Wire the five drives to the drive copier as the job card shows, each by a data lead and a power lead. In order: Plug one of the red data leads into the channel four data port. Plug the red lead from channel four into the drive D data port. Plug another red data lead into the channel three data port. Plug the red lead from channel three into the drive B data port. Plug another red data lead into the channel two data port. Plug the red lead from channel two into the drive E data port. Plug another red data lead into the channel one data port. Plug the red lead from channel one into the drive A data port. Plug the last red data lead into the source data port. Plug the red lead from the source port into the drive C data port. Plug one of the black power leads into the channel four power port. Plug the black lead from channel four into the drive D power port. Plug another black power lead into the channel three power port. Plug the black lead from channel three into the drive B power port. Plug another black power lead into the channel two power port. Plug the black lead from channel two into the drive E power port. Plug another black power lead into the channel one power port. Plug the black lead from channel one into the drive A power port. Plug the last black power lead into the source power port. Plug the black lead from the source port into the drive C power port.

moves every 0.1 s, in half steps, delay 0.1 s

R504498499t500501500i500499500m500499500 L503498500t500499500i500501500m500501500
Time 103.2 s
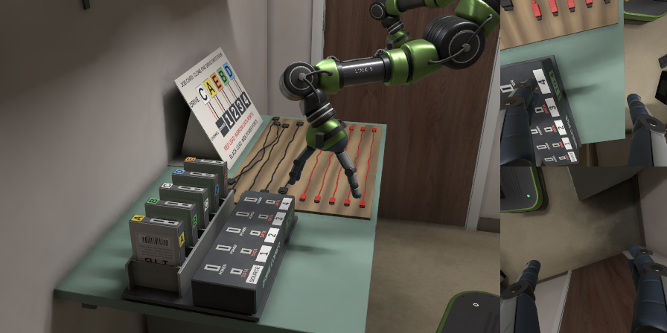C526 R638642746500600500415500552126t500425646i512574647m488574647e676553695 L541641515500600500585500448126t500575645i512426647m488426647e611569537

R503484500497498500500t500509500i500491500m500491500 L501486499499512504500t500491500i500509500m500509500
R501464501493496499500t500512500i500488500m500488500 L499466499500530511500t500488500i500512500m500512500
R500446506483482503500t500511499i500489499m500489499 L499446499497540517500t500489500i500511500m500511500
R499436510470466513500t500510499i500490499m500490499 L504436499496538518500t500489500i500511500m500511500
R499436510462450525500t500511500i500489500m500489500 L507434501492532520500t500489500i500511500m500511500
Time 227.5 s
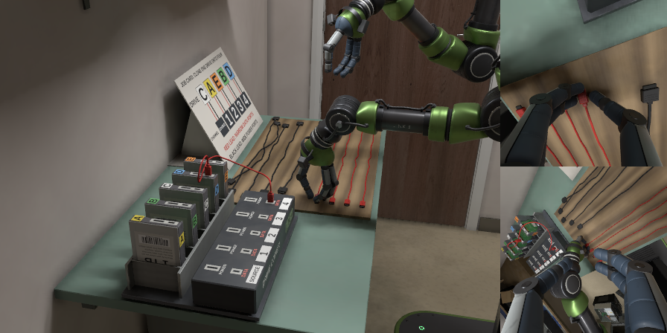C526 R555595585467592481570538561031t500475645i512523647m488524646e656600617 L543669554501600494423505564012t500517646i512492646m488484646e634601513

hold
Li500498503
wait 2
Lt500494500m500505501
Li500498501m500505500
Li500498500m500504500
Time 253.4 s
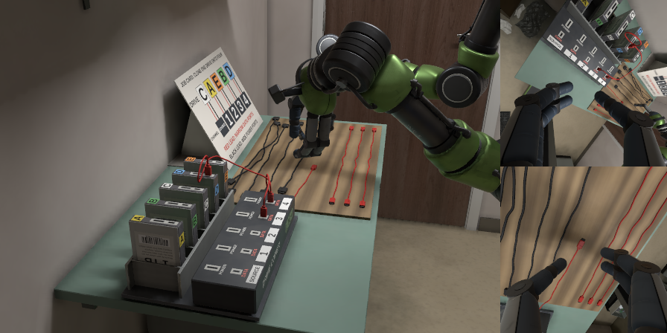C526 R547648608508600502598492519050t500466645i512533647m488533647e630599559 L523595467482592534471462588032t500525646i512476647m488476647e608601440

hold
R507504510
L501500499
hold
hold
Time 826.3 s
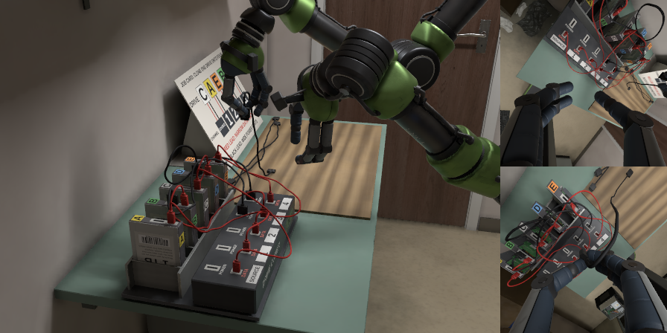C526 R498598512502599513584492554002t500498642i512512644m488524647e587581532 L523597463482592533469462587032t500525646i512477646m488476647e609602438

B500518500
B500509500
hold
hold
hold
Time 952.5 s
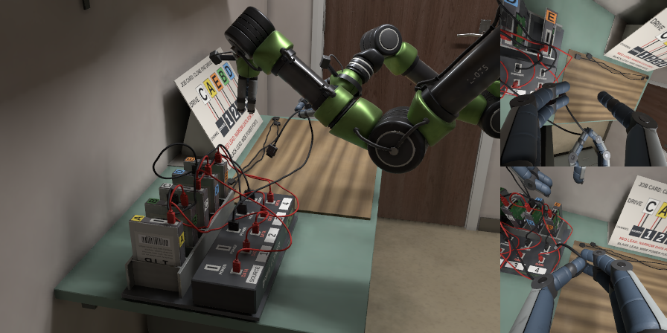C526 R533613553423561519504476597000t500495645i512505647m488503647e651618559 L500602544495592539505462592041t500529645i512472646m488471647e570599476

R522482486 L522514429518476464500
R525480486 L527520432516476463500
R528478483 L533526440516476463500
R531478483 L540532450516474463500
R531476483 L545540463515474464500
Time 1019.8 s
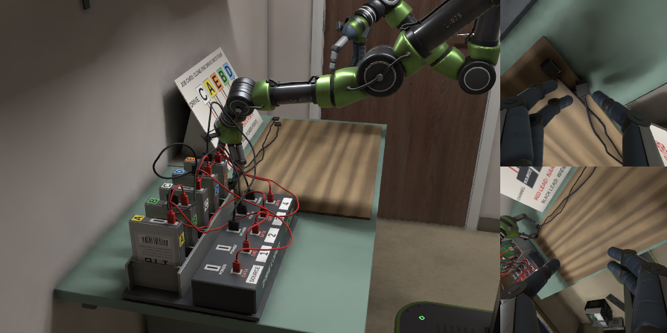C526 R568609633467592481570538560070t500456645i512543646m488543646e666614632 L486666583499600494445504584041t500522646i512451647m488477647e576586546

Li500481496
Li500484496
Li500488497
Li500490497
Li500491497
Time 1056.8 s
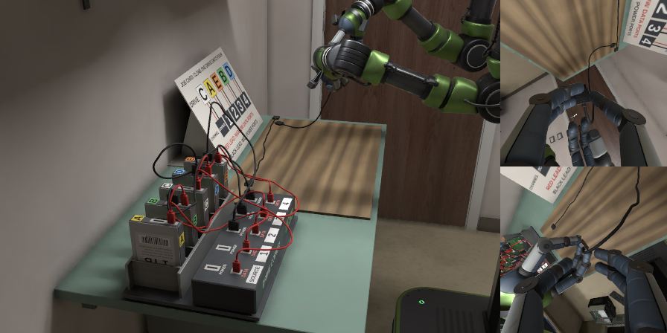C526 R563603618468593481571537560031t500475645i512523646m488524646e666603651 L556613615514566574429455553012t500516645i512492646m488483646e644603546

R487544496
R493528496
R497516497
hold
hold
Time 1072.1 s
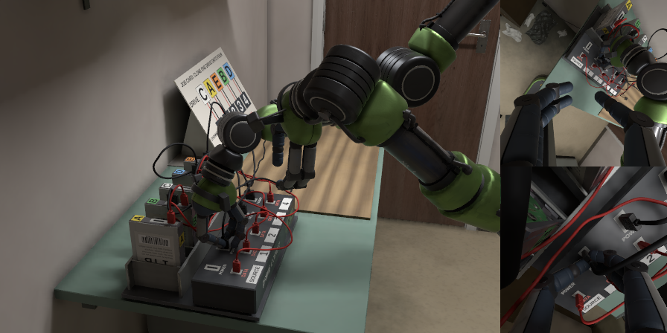C526 R486655477508600506581490557001t500502640i512515643m488524646e577578505 L514598442482592534472462588032t500525645i512476646m488476647e599603414

L499500499
hold
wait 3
R511514503
R511506503
R511498503
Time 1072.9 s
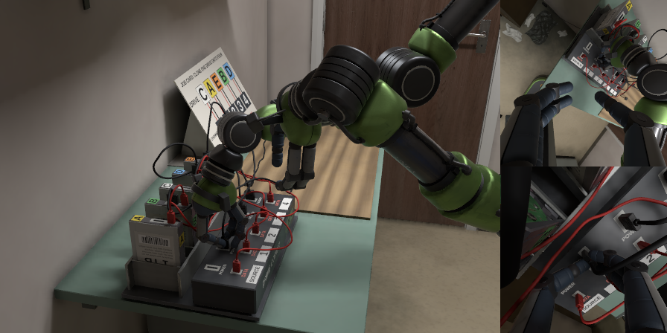C526 R486655477508599506581490557001t500501640i512515643m488524646e577578505 L514598442482592534472462588032t500525645i512476646m488476647e599603414

R511492503 L501498501
R511492503
hold
hold
hold
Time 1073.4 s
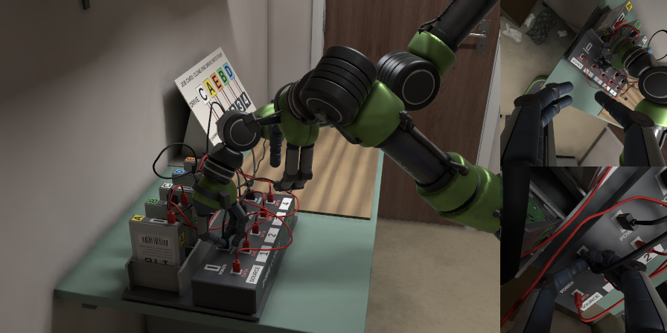C526 R486654477508599506581490557002t500500642i512513644m488524646e579580505 L513598442482592534471462588032t500525645i512476646m488476647e599603414

hold
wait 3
L509498503
hold
hold
hold
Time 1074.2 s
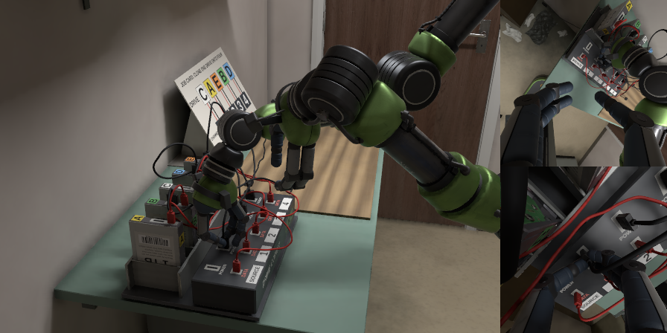C526 R486654477508599506581490557002t500500642i512513644m488524646e579580505 L514598442482592534472462588032t500525645i512476646m488476647e600603414

hold
Rt500487502i500510503m500498500
R507498501t500460503i500521503m500506500
Rt500453501i500528503m500509500
R503500500t500472500i500518501
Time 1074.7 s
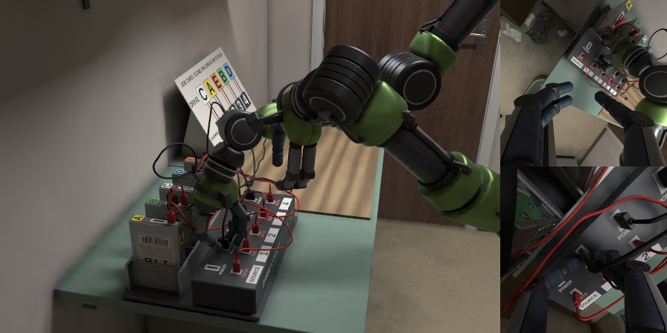C526 R487654477509599506581489557045t500467645i512530647m488528646e579580505 L514598442482592534472462588032t500525645i512476646m488476647e600603414

Rt500496500i500504500m500505500
R500498500t500507501i500497500
R501488501t500508501
R504476501t500506501
R504464501
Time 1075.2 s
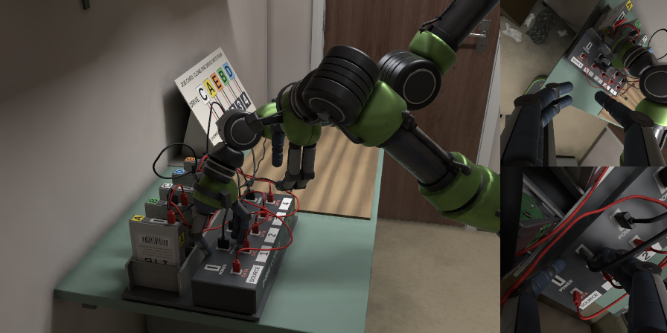C526 R487653477509599506581489557051t500465645i512534647m488533646e579580505 L514598442482592534472462588032t500525645i512476646m488476647e600603414

R504458501t500501500
R503444500t500499500
R504426501
R510400504
R520380511
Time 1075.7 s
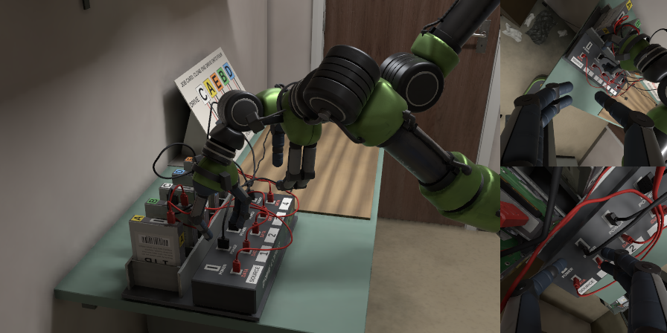C526 R487640477509599506581490557050t500466646i512533647m488533646e581582506 L514598442482592534472462588032t500525645i512476646m488476647e600603414

R533370524
R544370538
R559384557
R570398574501502499500
R580420589501506499500
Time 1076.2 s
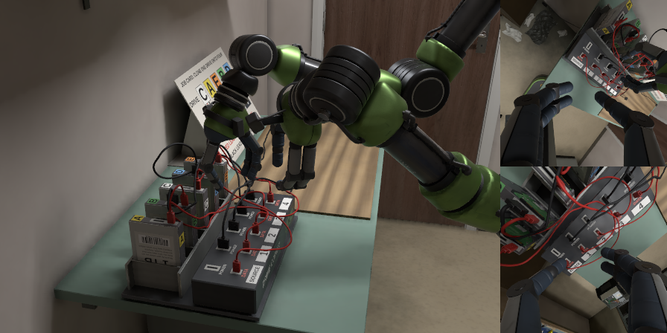C526 R494618483508600506581490557050t500466646i512533647m488533646e584585508 L514598442482592534472462588032t500525645i512476646m488476647e600603414

R585438602500508500500
R586456612500510500500
R585470619501512501500
R581478623501514501500
R577484625501514501500
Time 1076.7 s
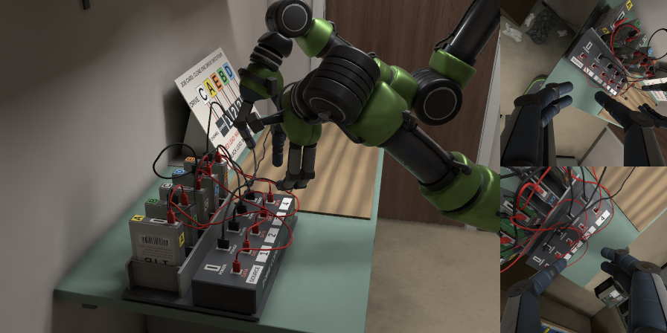C526 R510607504507600505585492552050t500466646i512533647m488533646e595592516 L514598442482592534472462588032t500525645i512476646m488476647e600603414

R570490629501512501500
R564494632501512501500
R558502635501512501500
R553508638501512501500
R546520637501512501500
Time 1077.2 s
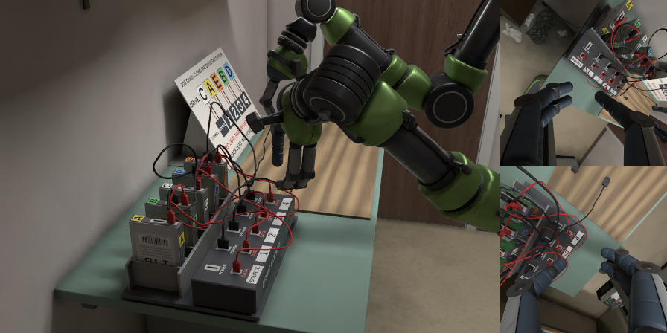C526 R523606530505600505589493544050t500466646i512533647m488533646e606597525 L514598442482592534472462588032t500525645i512476646m488476647e600603414

R541530635500514503500
R536546632500514503500
R531558628501514504500
R524570621503512503500
R519584613503512503500
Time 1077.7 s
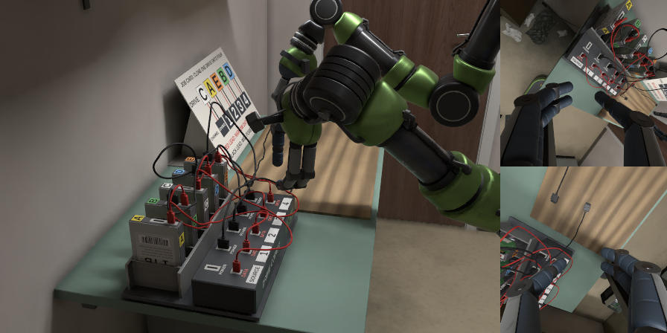C526 R531614557504600504593495536050t500466646i512533647m488533646e614599531 L514598442482592534472462588032t500525645i512476646m488476647e600603414

R510598599503512503500
R504612585503510503500
R497622567
R491626550501504501500
R488618536
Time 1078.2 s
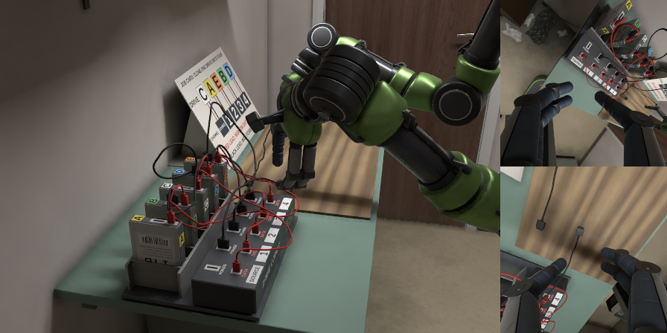C526 R531635576503600505596496529050t500466646i512533647m488533646e618600534 L514598442482592534472462588032t500525645i512476646m488476647e600603414

R486602523
R490568513
R494536506
hold
hold
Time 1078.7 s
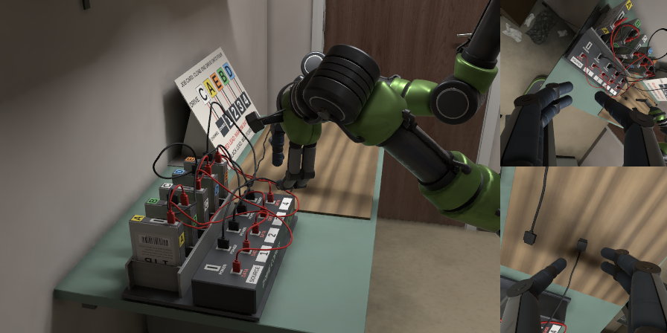C526 R529651580503600505596496529050t500466646i512533647m488533646e617599535 L514598442482592534472462588032t500525645i512476646m488476647e600603414

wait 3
R501498499
L500500497
hold
R501498499
L501498499
hold
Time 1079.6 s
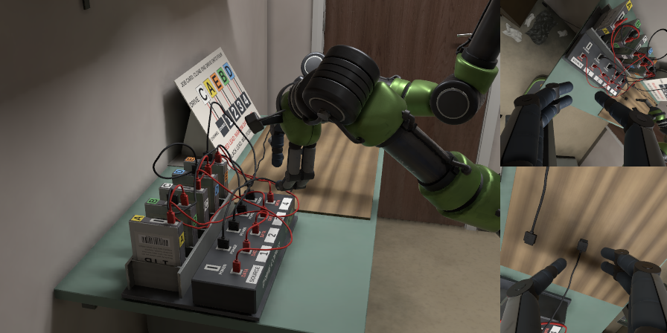C526 R529651580503600505596496529050t500466646i512533647m488533646e617599535 L514598442482592534472462588032t500525645i512476646m488476647e599603414

hold
R501498499t500512500i500481500m500488500
Ri500483501
Ri500483500
Ri500487499
Rm500499500
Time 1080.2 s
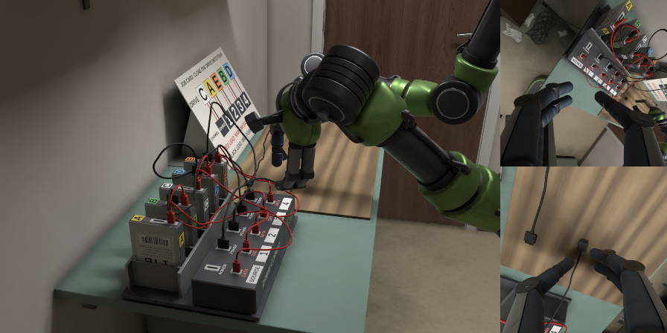C526 R529651580503600505596496529024t500477646i512516648m488522646e617599535 L514598442482592534472462588032t500525645i512476646m488476647e599603414

hold
hold
Ri500499500
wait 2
R501526501500502500500
R500552506500504500500
R500574506500506500500
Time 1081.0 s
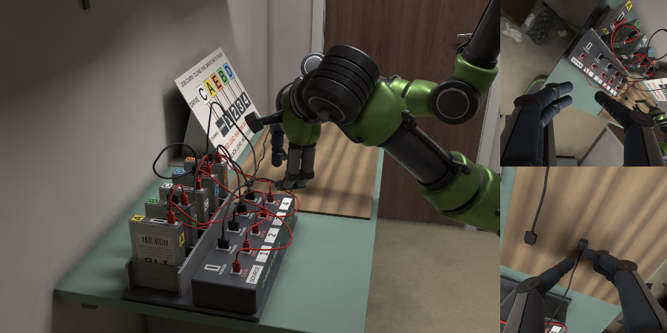C526 R529653580503600505596496528020t500478646i512508647m488521646e617599535 L514598442482592534472462588032t500525645i512476646m488476647e599603414

R499578507501506501500
R501568504
R501552501
R503534500
R501520499
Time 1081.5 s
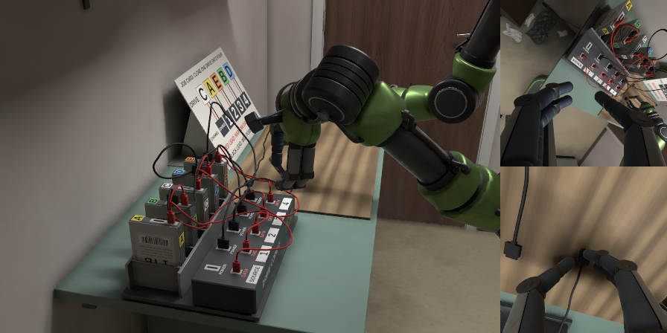C526 R529666581503600505597496525020t500478646i512508647m488521646e616599536 L514598442482592534472462588032t500525645i512476646m488476647e599603414

R501514499
R501510499
R503508500
hold
Ri500499500
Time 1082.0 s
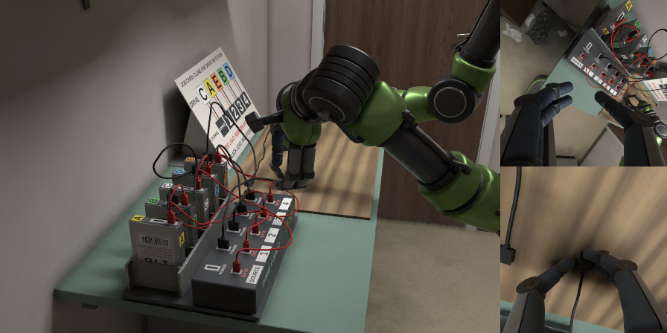C526 R529669581503600506597496525020t500478646i512508646m488521646e616599536 L514598442482592534472462588032t500525645i512476646m488476647e599603414

Ri500500501
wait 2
Rt500506500i500501502m500495500
Ri500502502
Rt500505500
Rt500503500i500503502m500496500
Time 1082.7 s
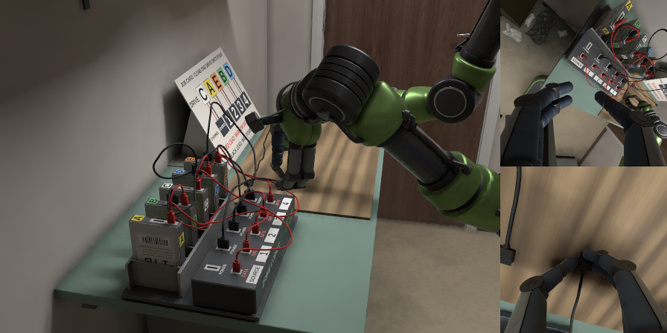C526 R528669581502600506597496525013t500483646i512508647m488518647e616599536 L514598442482592534472462588032t500525645i512476646m488476647e599603414

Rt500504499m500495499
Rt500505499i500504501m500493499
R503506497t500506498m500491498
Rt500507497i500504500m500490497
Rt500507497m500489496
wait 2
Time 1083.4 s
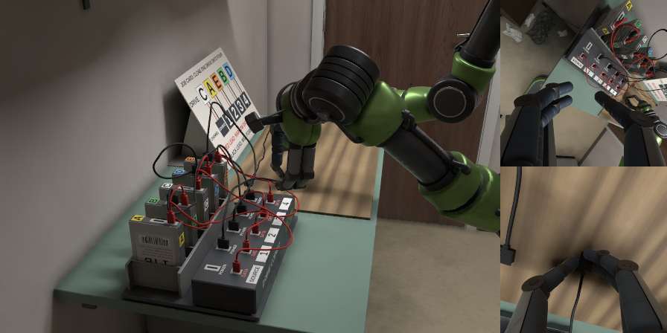C526 R528670581503600506597496525012t500484645i512509646m488518647e615599536 L514598442482592534472462588032t500525645i512476646m488476647e599603414

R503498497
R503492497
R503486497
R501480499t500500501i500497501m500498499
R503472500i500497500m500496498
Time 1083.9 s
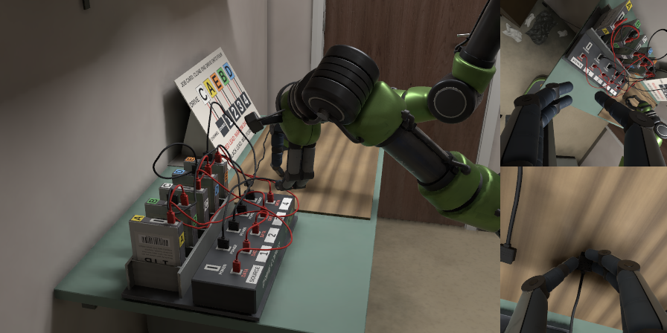C526 R528669581503600505597496525013t500484645i512511647m488518647e616599536 L514598442482592534472462588032t500525645i512476646m488476647e599603414

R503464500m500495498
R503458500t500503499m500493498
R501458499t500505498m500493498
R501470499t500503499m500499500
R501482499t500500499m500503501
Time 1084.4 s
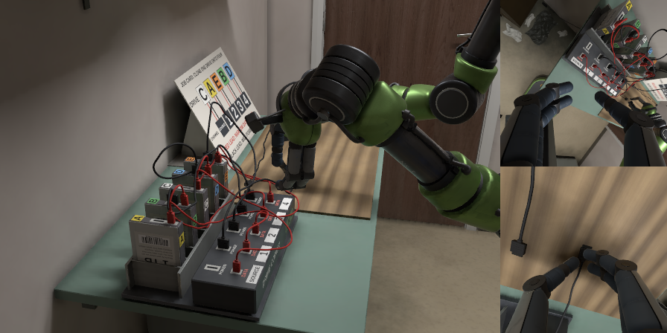C526 R529661581502600505597496525007t500486645i512508647m488512645e617599535 L514598442482592534472462588032t500525645i512476646m488476647e599603414

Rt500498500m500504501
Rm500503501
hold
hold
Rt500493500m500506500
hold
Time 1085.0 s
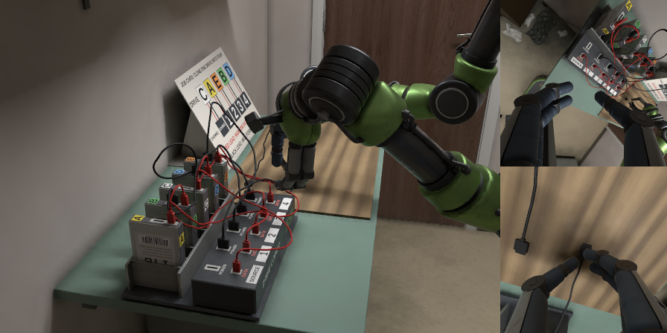C526 R529660581503600505597496525010t500484645i512508647m488516646e617599535 L514598442482592534472462588032t500525645i512476646m488476647e599603414

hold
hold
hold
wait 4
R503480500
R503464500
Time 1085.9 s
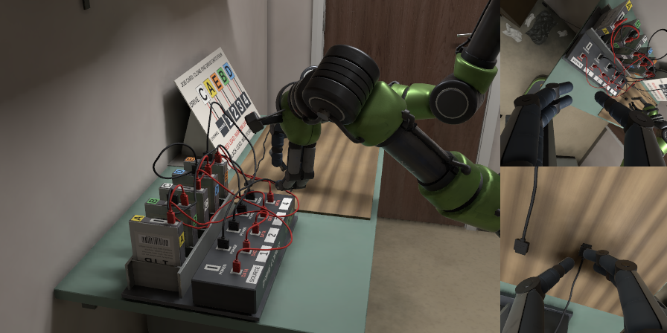C526 R529660581503600505597496525020t500478645i512508647m488521646e617599535 L514598442482592534472462588032t500525645i512476646m488476647e599603414

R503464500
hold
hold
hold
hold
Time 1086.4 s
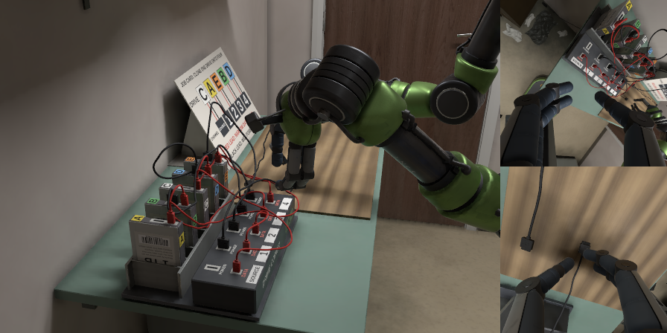C526 R529655581503600505597496525020t500478645i512508647m488521646e617599535 L514598442482592534472462588032t500525645i512476646m488476647e599603414

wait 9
R503516500500504500500
R504536501500506500500
R506552503499506499500
R504558504500506500500
R503552503
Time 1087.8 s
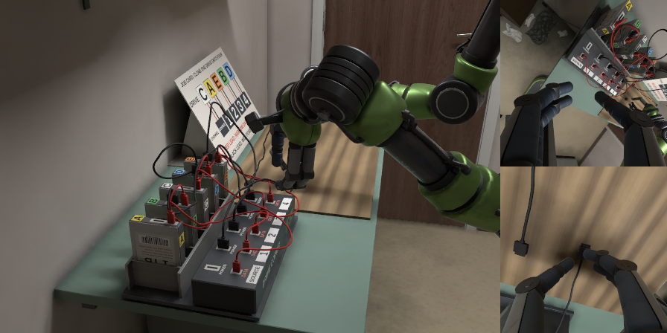C526 R529661581503600505597496523020t500478645i512508647m488521646e617599535 L514598442482592534472462588032t500525645i512476646m488476647e599603414

R503544500500504500500
R503530500
R501520499
R503514500
R501510499
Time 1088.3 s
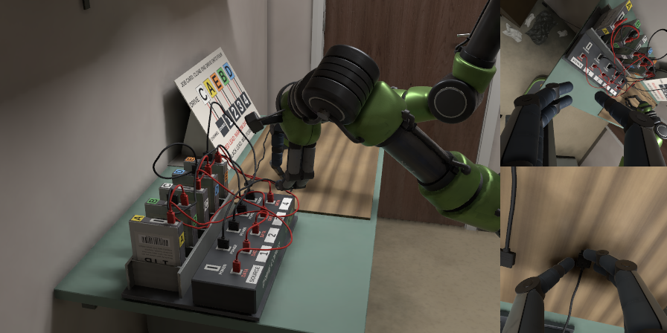C526 R529669582504600505598496521020t500478645i512508647m488521646e616599536 L514598442482592534472462588032t500525645i512476646m488476647e599603414

R504508499
R503508497
R503506497
Ri500501501
Ri500502502
hold
Rt500507500i500502502m500495500
Ri500502502
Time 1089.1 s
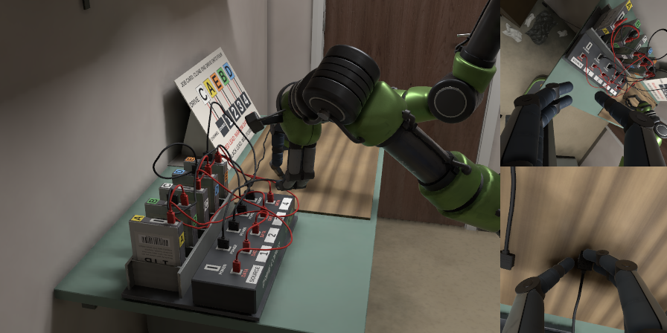C526 R529669582503600505598496521020t500478645i512508646m488521646e616599536 L514598442482592534472462588032t500525645i512476646m488476647e599603414

hold
Ri500503502m500495500
Rt500503500m500493499
Rt500504500m500490499
Rt500505500m500489498
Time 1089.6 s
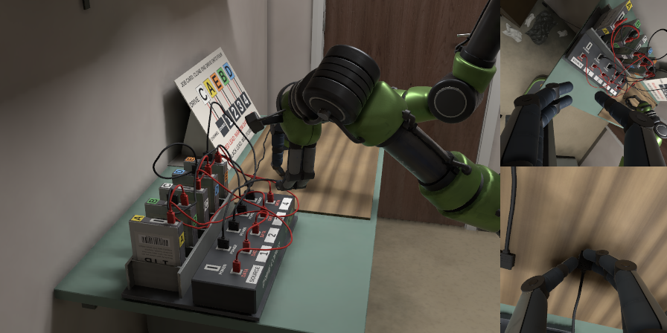C526 R529669582503600505598496521012t500483646i512508647m488518647e616599536 L514598442482592534472462588032t500525645i512476646m488476647e599603414

Rm500488496
Rt500506498m500487494
hold
hold
hold
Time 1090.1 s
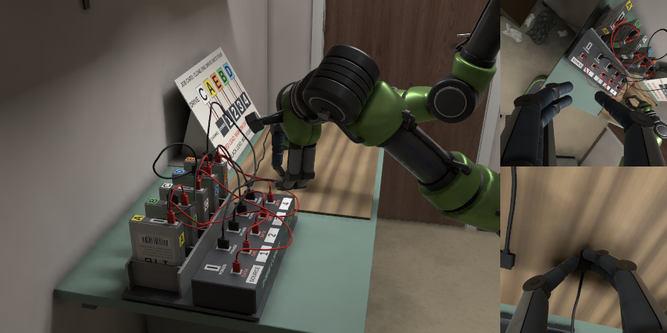C526 R529669582503600505598496521011t500484646i512508647m488517647e616599536 L514598442482592534472462588032t500525645i512476646m488476647e599603414

R503500497
R504494496
R503490497
R503482497t500501499i500500499m500498500
R503472500t500502498i500498497m500498499
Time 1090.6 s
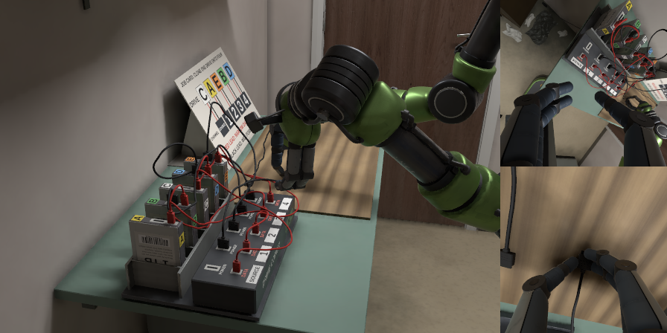C526 R529669582504600505598496521013t500483646i512510648m488517647e616599536 L514598442482592534472462588032t500525645i512476646m488476647e599603414

R503464500t500503497i500497497m500497499
R503458500t500504497i500499500m500495498
R501458499t500505497m500493497
R501470499t500505498i500501501m500491496
R501482499
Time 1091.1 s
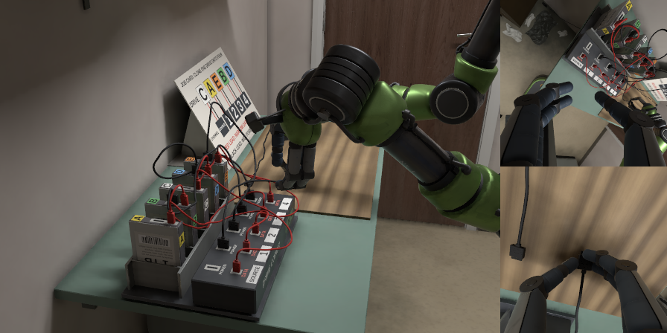C526 R529661582503600505598496521011t500484644i512507646m488518647e617599535 L514598442482592534472462588032t500525645i512476646m488476647e599603414

hold
Rt500500502m500498500
Rt500500504i500501501m500497501
Rt500502504m500495501
Rt500504501m500493499
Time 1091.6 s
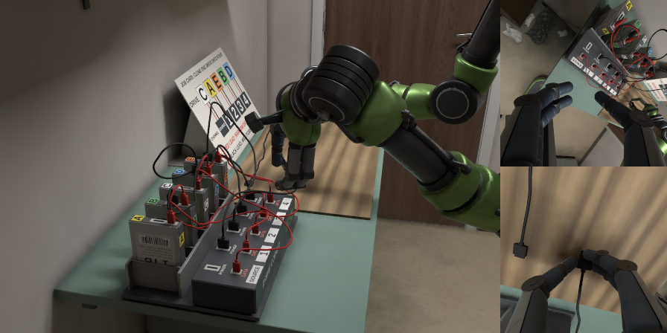C526 R529660582503600505598496521014t500482648i512509647m488518648e617599535 L514598442482592534472462588032t500525645i512476646m488476647e599603414

Rt500506499m500492498
Rt500507495m500491496
hold
hold
Rt500501498i500499499m500498498
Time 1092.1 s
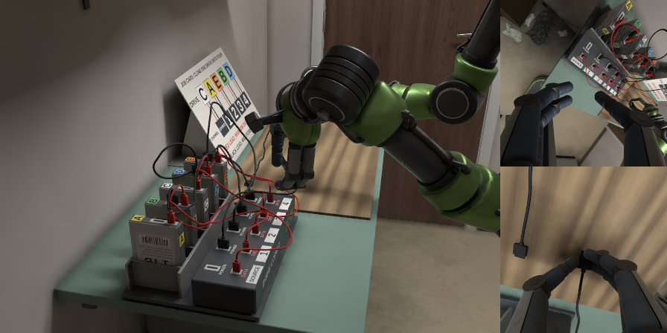C526 R529660582504600505598496521012t500484646i512509647m488518648e617599535 L514598442482592534472462588032t500525645i512476646m488476647e599603414

Rt500501498m500496497
R501478499i500498498m500495496
R501450499t500503499m500493497
R501446499t500505499m500492497
R503462500t500506500i500501501m500491499
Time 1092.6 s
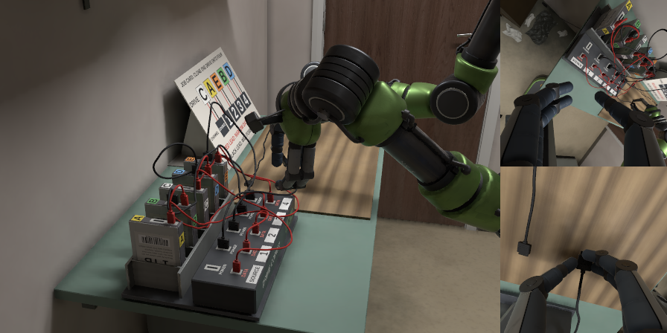C526 R529656582503600505598496521012t500483645i512507645m488517645e617599535 L514598442482592534472462588032t500525645i512476646m488476647e599603414

R503482500
hold
hold
hold
R501462499 L509502537500504494500
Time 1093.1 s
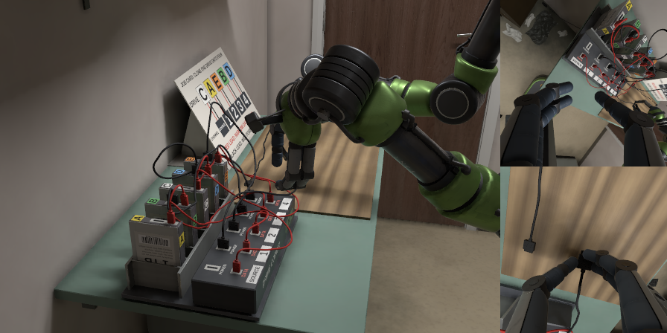C526 R529653582503600505598496521012t500483646i512508646m488517647e617599535 L514598442482592534472462588032t500525645i512476646m488476647e599603414

R501428496497500503500 L518504573501508487500
R504410484492500506500 L526506609501512484500
R507414473485502510500 L530506624503512483500
R509428459478504514500 L533506632501512484500
R509440448471504519500 L534506634500510486500
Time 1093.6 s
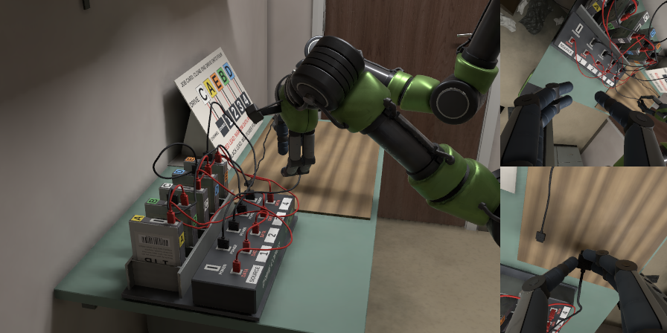C526 R529638578498600498598502520012t500483646i512508646m488517647e618600535 L518599462493594535474465590032t500525645i512476646m488476647e597602417

R512450439466504520500 L537506634500510489500
R513458435464504523500 L537504634500508492500
R513460432461504523500 L540504634501506496500
R515464430461504523500 L540504634501506499500
R513464429459502522500 L540504634501504501500
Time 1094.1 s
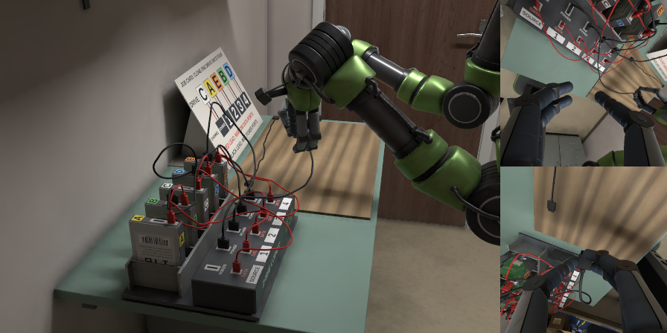C526 R531629565483595474597521514012t500483646i512508646m488517647e625601531 L526600489501594534477467592032t500525645i512476646m488476647e594602422

R515464428459502522500 L541504632501504504500
R517464428456502522500 L543504634502504510500
R517464428456504522500 L544502632502504513500
R519464429458504520500 L546502628503502517500
R519464432459504519500 L544500621504502518500
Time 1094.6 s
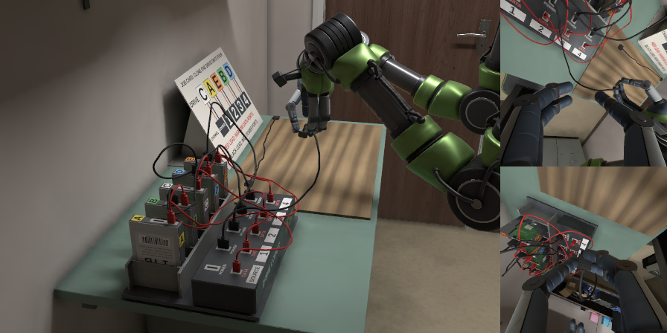C526 R534622550468580449592538503012t500483646i512508646m488517647e633603525 L534601516496594534482466592032t500525645i512476646m488476647e592600430

R518468442462502516500 L541500604504502518500
R516474452469502512500 L532500584504502515500
R509484467480502509500 L521498553504500513500
hold
R503496491496500501500 L506498508503500503500
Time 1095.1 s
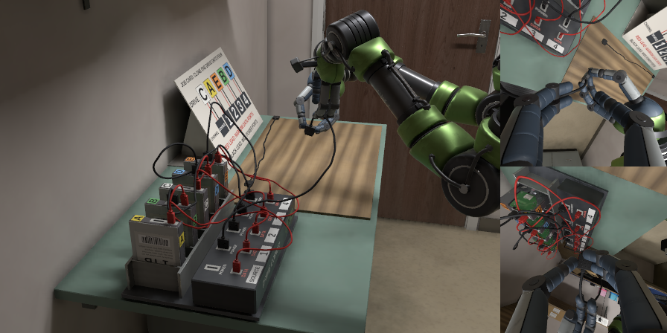C526 R536617541462566436589545494012t500483646i512508646m488517647e638603521 L539602532488593535486463592032t500525645i512476646m488476647e593600435

hold
hold
hold
hold
hold
L497522503
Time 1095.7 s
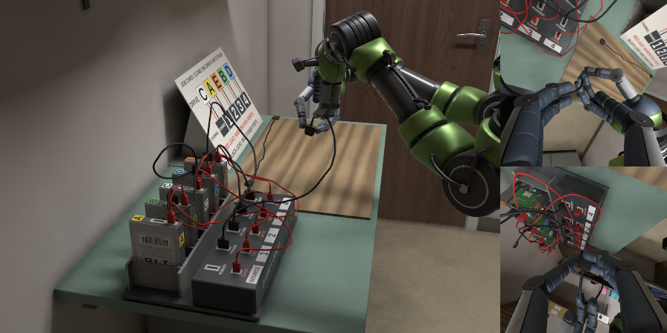C526 R536617541461566435589545493012t500483646i512508646m488517647e639603521 L540602533487592536486462592032t500525645i512476646m488476647e593600436

L493544510499500499500
L490562516
L490564516500500497500
L492556514
L493544510
